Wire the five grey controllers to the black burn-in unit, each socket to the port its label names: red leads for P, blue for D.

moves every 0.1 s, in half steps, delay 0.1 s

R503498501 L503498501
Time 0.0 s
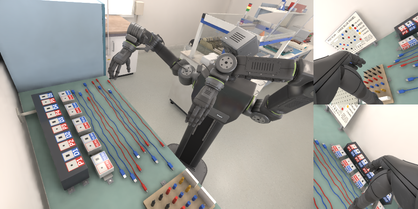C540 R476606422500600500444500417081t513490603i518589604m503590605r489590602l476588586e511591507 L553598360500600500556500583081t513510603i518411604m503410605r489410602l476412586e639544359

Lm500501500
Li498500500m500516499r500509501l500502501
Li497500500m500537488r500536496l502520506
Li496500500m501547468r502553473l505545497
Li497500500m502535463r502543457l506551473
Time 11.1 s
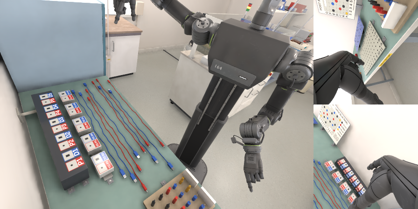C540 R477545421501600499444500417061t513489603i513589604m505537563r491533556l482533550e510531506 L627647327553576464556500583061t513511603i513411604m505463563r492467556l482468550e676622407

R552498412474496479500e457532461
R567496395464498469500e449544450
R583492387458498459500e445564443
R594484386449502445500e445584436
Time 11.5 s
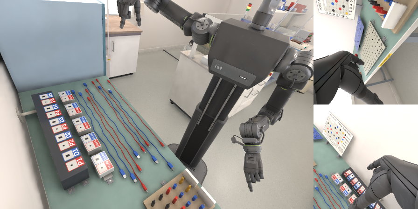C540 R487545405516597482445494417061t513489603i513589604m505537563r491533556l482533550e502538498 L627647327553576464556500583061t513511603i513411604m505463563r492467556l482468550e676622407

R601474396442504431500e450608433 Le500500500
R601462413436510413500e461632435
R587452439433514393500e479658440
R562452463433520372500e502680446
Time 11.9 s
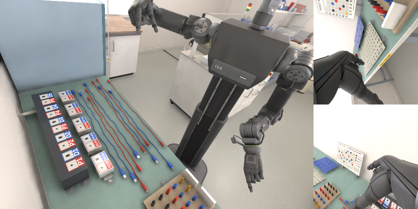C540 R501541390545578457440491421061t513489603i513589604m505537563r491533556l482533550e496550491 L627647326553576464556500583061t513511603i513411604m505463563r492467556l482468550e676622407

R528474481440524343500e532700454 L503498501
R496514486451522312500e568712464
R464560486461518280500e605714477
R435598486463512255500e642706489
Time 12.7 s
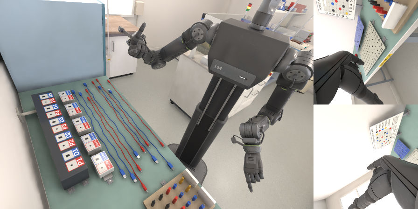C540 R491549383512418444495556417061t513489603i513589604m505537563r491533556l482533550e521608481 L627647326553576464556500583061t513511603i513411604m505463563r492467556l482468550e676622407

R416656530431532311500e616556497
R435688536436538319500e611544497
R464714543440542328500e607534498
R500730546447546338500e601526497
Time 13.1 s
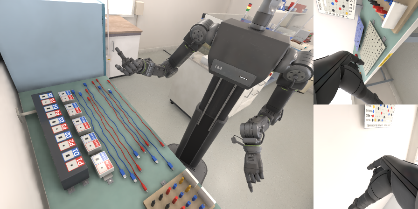C540 R474578390416448484515506401061t513489603i513589604m505537563r491533556l482533550e545620481 L627647326553576464556500583061t513511603i513411604m505463563r492467556l482468550e676622407

R535734549453550348500e597518497
R568726548461552360500e590514495
R594708547468552374500e583508495
R609684545477552387500e575506493
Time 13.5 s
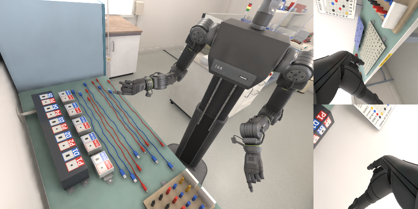C540 R478612398402515510487483402061t513489603i513589604m505537563r491533556l482533550e557622480 L627647326553576464556500583061t513511603i513411604m505463563r492467556l482468550e676622407

R616656540485548402500e567502491
R614626534490542417500e557500491
R605598528493536432500e548500492
R588572523497528449500e536500493
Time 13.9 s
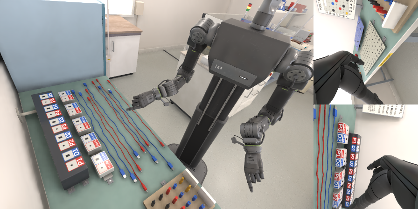C540 R499640406431566531453491412061t513489603i513589604m505537563r491533556l482533550e571623480 L627647326553576464556500583061t513511603i513411604m505463563r492467556l482468550e676622407

R564548517499520462500e524500493
R540526509502512477500e514500496
R519512504501506487500e505500497
R508504502
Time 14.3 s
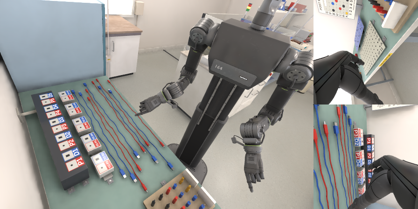C540 R508647408446576536444499417061t513489603i513589604m505537563r491533556l482533550e574623479 L627647326553576464556500583061t513511603i513411604m505463563r492467556l482468550e676622407

hold
hold
hold
B502497498
B506489494
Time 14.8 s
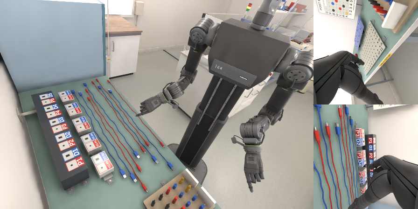C540 R508647408447577536444500417061t513489603i513589604m505537563r491533556l482533550e574622479 L627647326553576464556500583061t513511603i513411604m505463563r492467556l482468550e676622407

B511479489
B515470485
B519462480
B523455476
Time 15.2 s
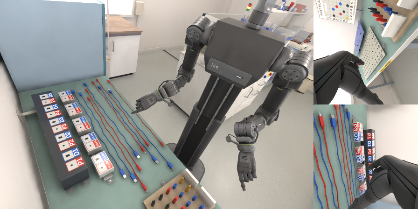C540 R500647412448576538442500419061t513489603i513589604m505537563r491533556l482533550e566622481 L617647327552577462559500581061t513511603i513411604m505463563r492467556l482468550e666622407

B527448473
B529443471
B530440469
B531438467
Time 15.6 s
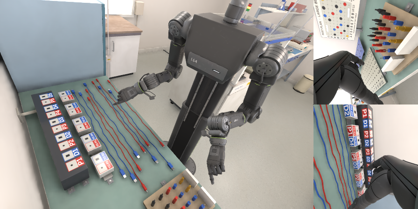C540 R474647424451576542436500423061t513489603i513589604m505537563r491533556l482533550e546622488 L585647331549577458565500576061t513511603i513411604m505463563r492467556l482468550e640622406

B532437467
B531437467
B530440469
B528444470
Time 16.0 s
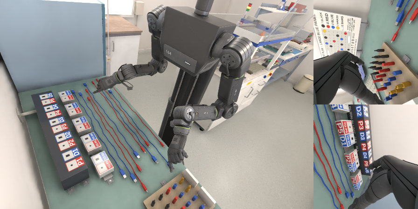C540 R440647445456577547428501431061t513489603i513589604m505537563r491533556l482533550e517622502 L540647340545576453572500569061t513511603i513411604m505463563r492467556l482468550e601622410

B526449473
B523455477
B519463481
B515472485
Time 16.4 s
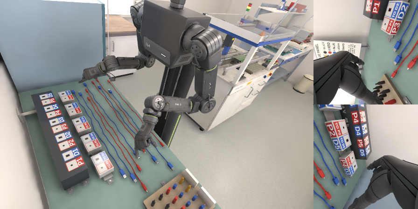C540 R420647460459577549423501436061t513489603i513589604m505537563r491533556l482533550e503622510 L512647349541576450577500564061t513511603i513411604m505463563r492467556l482468550e582622413

B510481489
B506490495
hold
hold
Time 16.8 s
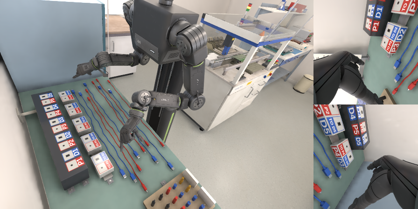C540 R411648468461577551421501438061t513489603i513589604m505537563r491533556l482533550e496622515 L499647353540576449579500561061t513511603i513411604m505463563r492467556l482468550e571622415

hold
hold
hold
hold
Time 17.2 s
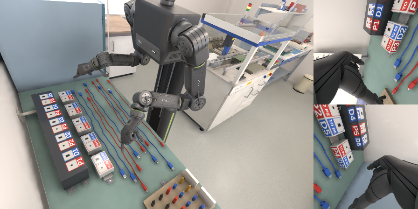C540 R412647467460576551421500438061t513489603i513589604m505537563r491533556l482533550e496622515 L501647353539577449579500561061t513511603i513411604m505463563r492467556l482468550e571622415

hold
hold
hold
R497502502502496499500t500506501i500495501 L501506497500504500500t500494501i500506501
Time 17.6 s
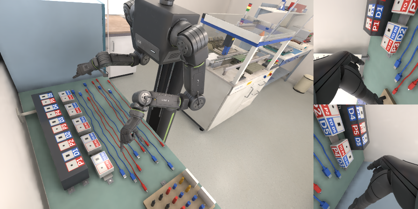C540 R411647467461577551421500438061t513489603i513589604m505537563r491533556l482533550e496622515 L500647353540576449579500561061t513511603i513411604m505463563r492467556l482468550e571622415

R491506504501494497500t500511501i500489501 L501512494500506500500t500489501i500511501
R484510506502488496500t500512501i500487501e473498525 L501520490498510501500t500488501i500511501
R483514507502486496500t500512500i500487500e464496536 L499524488498514501500t500488500i500512500
R479520512502480496500t500512500i500487500 L500532486498516501500t500488500i500513500
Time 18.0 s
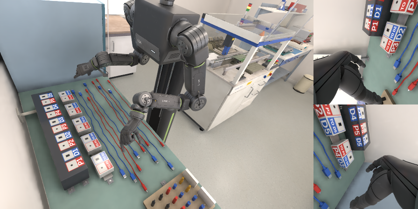C540 R410648467460577550423502436046t513499605i513578605m505537563r491533556l482533550e494622516 L500649352538576448581500559046t513501605i513421605m505463563r492467556l482468550e572622414

R476526514503478498500t500513500i500488500 L499536481497518499500t500488500i500512500
R473534518502474499500t500512500i500488500 L498542479497520499500t500488500i500512500
R470540520501470502500t500510500i500495500 L497546478496520498500t500490500i500510500
R470546520502468503500t500508500i500495500 L496548476494520499500t500492500i500505500
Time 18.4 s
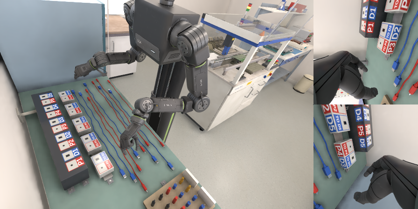C540 R406652469456576547431504428023t513514605i513563605m505537563r491533556l482533550e488621523 L500654349533576444586501552024t513486605i513436605m505463563r492467556l482468550e575620411

R466548518501466504500t500502500i500496500 L494548477493520497500t500498500i499503500
R467552515502466506500i500499500 L491548480493520497500t500501500
R466554511500466507500t501514496i502485496m500500498r500500498l500500499 L489548481492518496500t501488497i502514497m500500499r500500499l500500499
R468554507501468509500t500502500i500499500m501500500r500500499l500500499 L488546482493518497500t500498500i500501500m501500500r500499500
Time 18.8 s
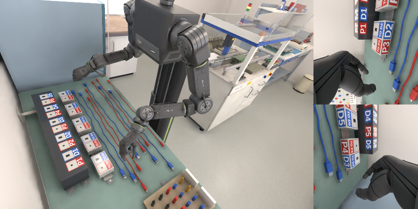C540 R401659471446575539444503417015t513520605i513558605m505537563r491533556l482533550e482617532 L498661346528573438591501542015t513481605i513442605m505463563r492467556l482468550e577619407

R471552500501470509500t501511497i501490497m500500499 L486542483493516497500t500489497i501510497m500500499r500500499
R474546498502474511500t499494501i498506501m500500501r500500501l500500501 L486538486493514497500t499504501i498494501m500500501r500500501
R479542495501478512500i499505501 L486536490493512497500i499495501
R483538492501482512500 L488534493493508497500
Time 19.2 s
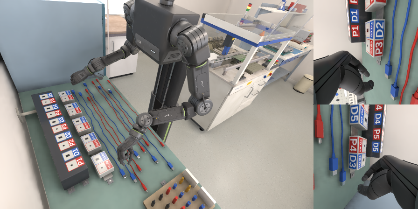C540 R395668471436571529460502408006t513526603i513552604m505537562r492533555l482533550e477615535 L496669342524570432594500533006t513474603i513448604m505463562r492466555l482468550e575620404

R487536492501486512500 L491532497493506497500
R491534494501490509500 L493532497496504498500m500500499
R495532496 L494528499497504499500
R499522498501496502500 L497520499
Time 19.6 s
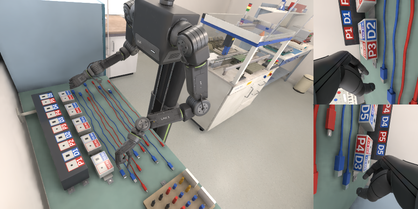C540 R393673470431568525467500406013t512522604i513557605m505537563r491533556l482533550e477617533 L494674341522567430595500530012t512478604i513444605m505463563r492466556l482468550e573621404

hold
hold
hold
hold
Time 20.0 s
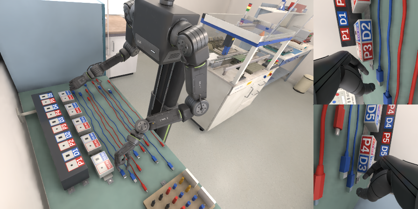C540 R393676470430567524468500405013t512521604i513557605m505537563r491533556l482533550e477617532 L494676341522567429596500529012t512478604i513444605m505463562r492466556l482468550e572621404

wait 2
R500510500498506501500 L503510498500504500500
R500520500498510501500 L502522496500510500500
R502528499 L503530498
R502530499500506500500 L503532498
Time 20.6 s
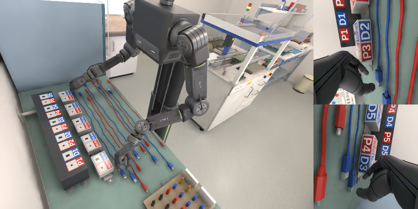C540 R392678470430567525466500406013t512521604i513557605m505537563r491533556l482533550e479619529 L494678341520567428596500527012t512478604i513444605m505463562r492466556l482468550e572621404

R502528499 L503528501
R500522500 L500522500
R502516499 L501514502
R503510501500502500500 L500508500500498500500
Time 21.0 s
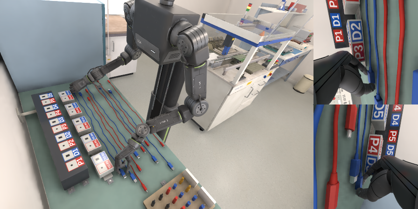C540 R393682470431567527464500407013t512521604i513557605m505537562r491533556l482533550e480621525 L494682341518567428597500525012t512478604i513444605m505463562r492466556l482468550e571622404

R504504499500514500500 L501504504500484500500
R506502498500530500500e534516451 L499502506500470500500e464514529
R508500497500540500500e539520436 L498502508500458500500e452516530
R509500496500546500500e534518432 L499502510500452500500t501500500e448516520
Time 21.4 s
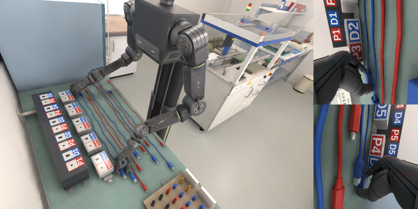C540 R393683470433567532456500410013t512521604i513557605m505537562r491533556l482533550e484623520 L494683341525567430594500534012t512478604i512443605m505463562r492466556l482468550e567623408

R511500495500548500500e525516433 L498502511500450500500e447514511
R511500495500550500500t500504499i500496499r500500499l500500499e516514438 L499500510500450500500e447512504
R511500495502550499500t501511498i501490498m500500498r500500498l500500498e505512443 L500500507500464500500e461510500
R509498496500546500500t502516496i502484495m500500497r500500497l501500498e498510451 L499500506502478499500
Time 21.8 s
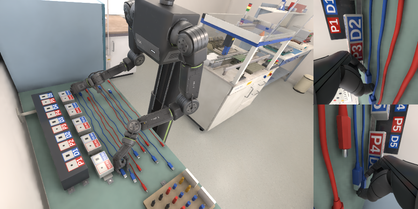C540 R395683470444567548435499424011t512523604i513556605m505537562r492533555l482533550e487625510 L494683343542567439582501557013t512478604i512442606m505463562r492466556l482468550e559625409

R508498497500534500500l501501498e495508465 Lt502501500
Rt501503500i501496499m500500497r500500497l501501498 Li501502499
Rt500496501i500504501
Rm500500498r500501498l500500498 L503500501500500500500
